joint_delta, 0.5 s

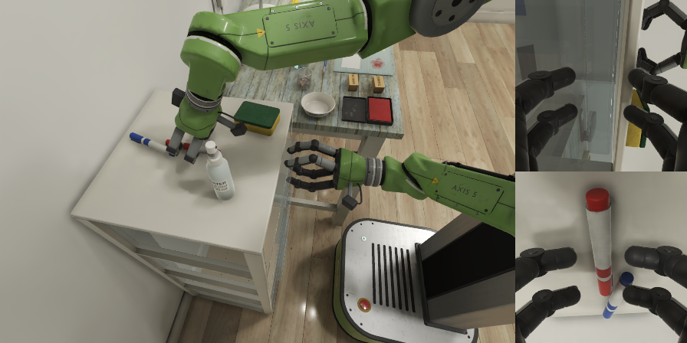R joints -24 22 35 33 144 82 99, 672 4 237, 42 -5 -91, 11 99 0, 35, tips 18 -26 131, 18 26 131, -18 26 131, -18 -26 131. L joints -60 -27 50 29 54 75 109, 450 -11 185, 100 0 -10, 10 0 100, 43, tips 18 30 147, 18 -30 146, -18 -30 146, -18 30 146. Torso joints 796. Camera 423 334 656, 18 -55 -82, -97 -22 -7

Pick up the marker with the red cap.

R502520466488512464517499t500499499i500500500m500499500r500500500 L510503499500499489504501t500500500i500500500m500500500r500500500
